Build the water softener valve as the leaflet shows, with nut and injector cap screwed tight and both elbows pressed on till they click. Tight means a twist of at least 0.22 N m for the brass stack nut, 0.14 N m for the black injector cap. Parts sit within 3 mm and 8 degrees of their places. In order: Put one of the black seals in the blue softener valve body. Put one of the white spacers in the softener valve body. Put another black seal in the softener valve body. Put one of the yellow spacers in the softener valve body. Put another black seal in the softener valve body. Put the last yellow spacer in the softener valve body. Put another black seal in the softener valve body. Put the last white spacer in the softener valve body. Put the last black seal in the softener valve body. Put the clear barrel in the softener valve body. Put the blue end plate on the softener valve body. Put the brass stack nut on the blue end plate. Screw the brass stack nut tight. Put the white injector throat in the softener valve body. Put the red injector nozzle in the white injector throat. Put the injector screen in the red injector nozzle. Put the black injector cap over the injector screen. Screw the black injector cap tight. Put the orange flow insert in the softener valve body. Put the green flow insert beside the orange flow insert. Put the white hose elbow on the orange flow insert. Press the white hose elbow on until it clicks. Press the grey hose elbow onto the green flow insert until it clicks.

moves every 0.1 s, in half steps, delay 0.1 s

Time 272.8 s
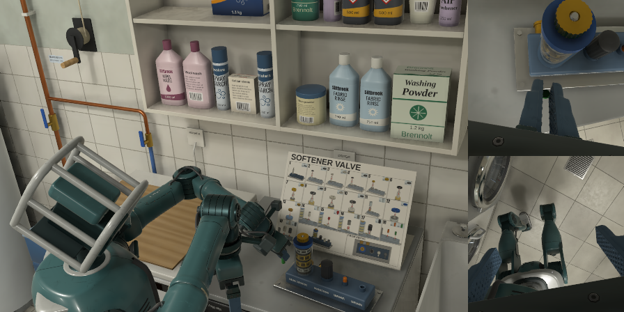C526 R482684462500600500520500402110e460643393 L519733561540586531563500422009e450692605

L598494434500522500500
L599498438500522500500
L601502443499522498500
L604508453499522498500
L607518467499520498500
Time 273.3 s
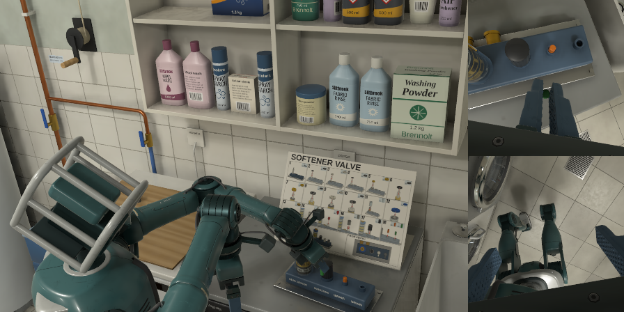C526 R482684462500600500520500402110e460643393 L544732545545587523546500411009e465692587

L606528482499518498500
L591536506499514498500
L573542525499510498500
L547542532
L526538527
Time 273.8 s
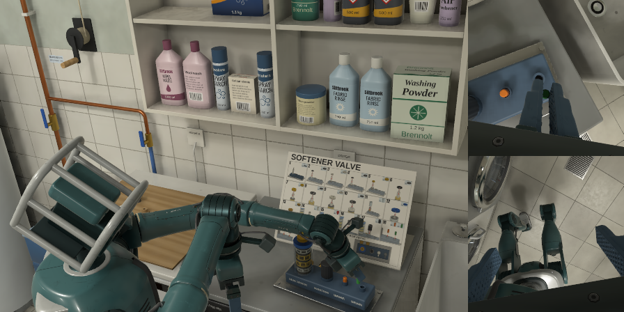C526 R482684462500600500520500402110e460643393 L567740544547587517535499406009e473696569

L510524518501502497500
L503510509
hold
hold
hold
L500504500
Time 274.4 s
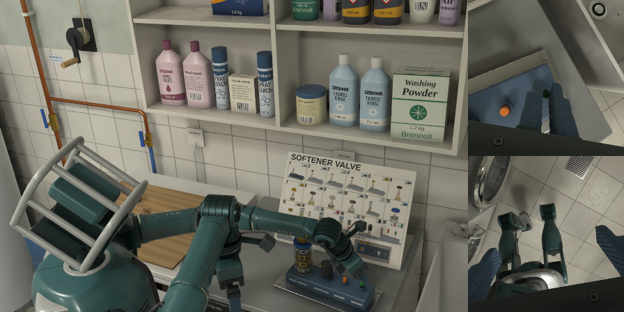C526 R482684462500600500520500402110e460643393 L569744547548586517534499406009e474698567

L500506500
L502508499
L502508499
L499510498
L498510501
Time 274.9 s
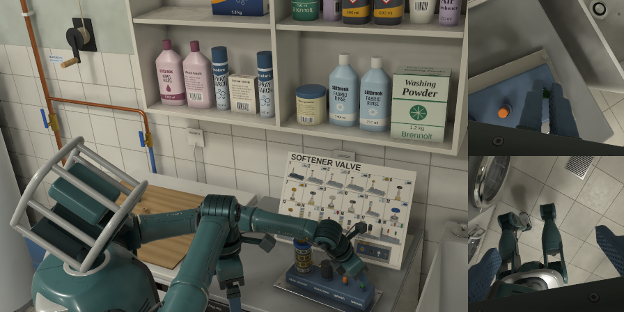C526 R482684462500600500520500402110e460643393 L569746547548586517534499406009e474699567

L500510500
L500510500
L499510498
L500510500
hold
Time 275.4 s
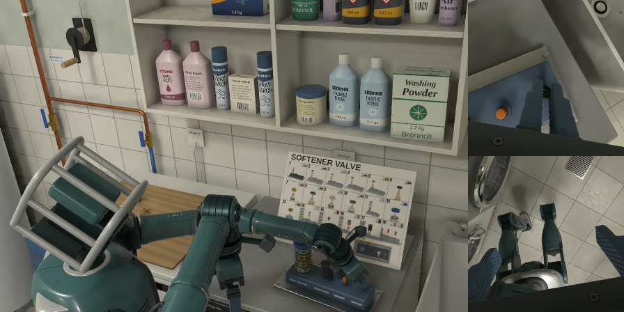C526 R482684462500600500520500402110e460643393 L569749547548586517534499406009e474700567

hold
hold
L500502500500500500512
hold
hold
hold
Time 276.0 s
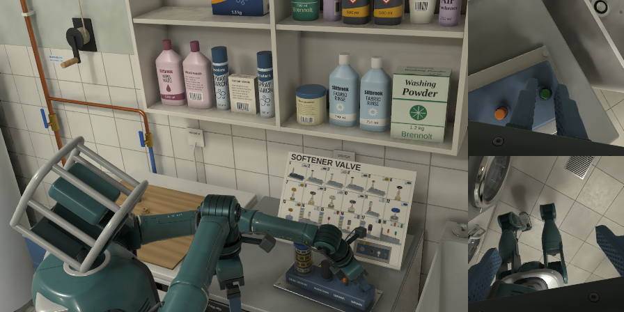C526 R482684462500600500520500402110e460643393 L569749546548586517534499406021e474701567

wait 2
L481476494
L459452487500500500530
L438432486500498500500
L425430490499494503500
L413434505499488503500e470462566
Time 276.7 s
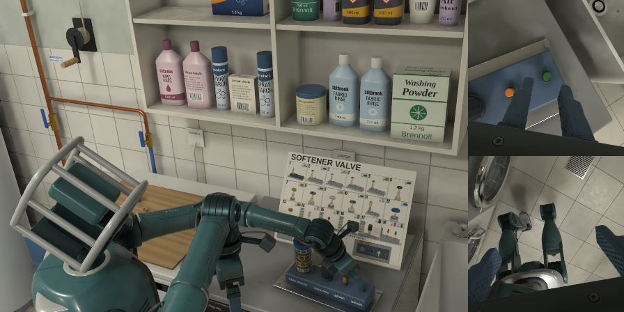C526 R482684462500600500520500402110e460643393 L562741544548586517534499406035e471697574

L403442519499484503500e466464567
L396456535499478503500e459470570
L395466545499474504500
L396474553499470504500
L395478558498470505500
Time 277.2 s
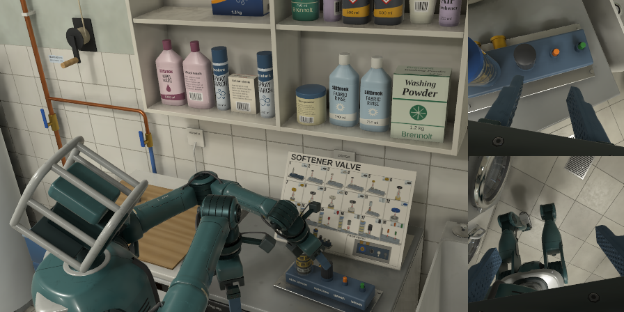C526 R482685462500600500520500402110e460643393 L537727550544587523548499413051e462689592

L395486564497468503500
L397490568499466504500
L397494570499466504500
L399498569498466505500e428484555
L401502573497466503500e419482554
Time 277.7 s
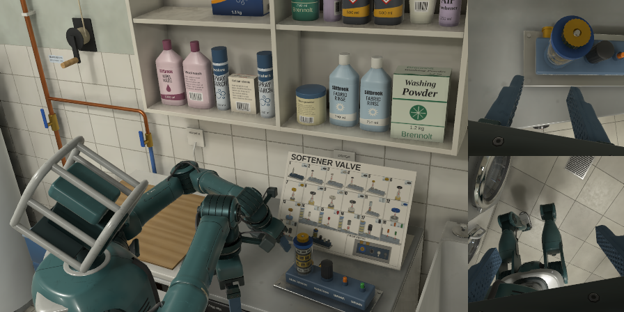C526 R482684462500600500520500402110e460643393 L511723566535588533571498429051e447688607

L401502573497464503500
L401506573497464503500
L403506574497464503500
L402508577498464505500
L404510576497464503500
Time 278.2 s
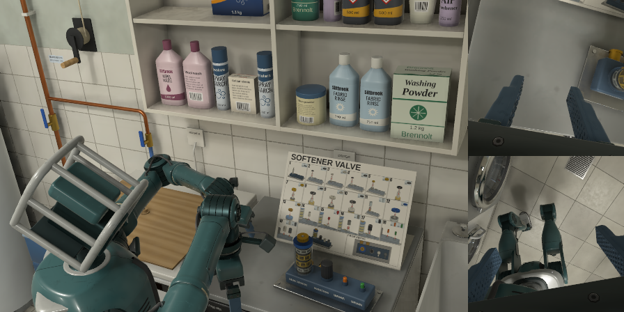C526 R482684462500600500520500402110e460643392 L486724584523589539589498454051e425687620

L406512575497464503500
L404512578497464503500
L406514577499464503500
L408514577498464501500
L408514577498464501500
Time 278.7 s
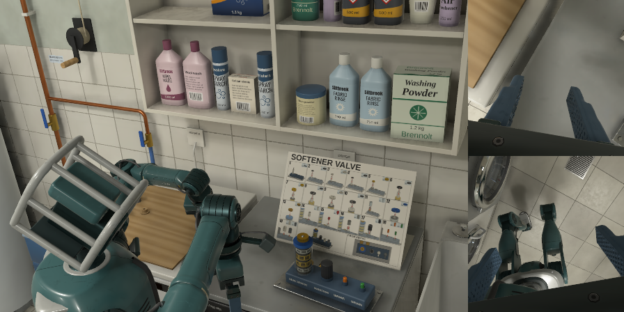C526 R482684462500600500520500402110e460643392 L461727604508591541599498484051e397692625

L410516576496464501500
L412518575496464501500
L412518575498464501500
L411518578498464501500e408496462
Re500500500 L413520577497464499500e417476457
